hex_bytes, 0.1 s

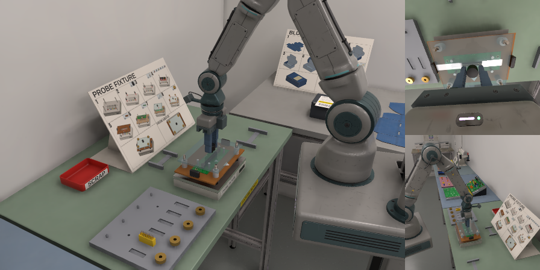R 28 609 1027, -1 100 0, 48 0 87, 29. Base. Camera 725, 0 48 88, 100 0 0

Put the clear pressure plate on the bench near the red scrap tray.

800800800800800800D66800800800
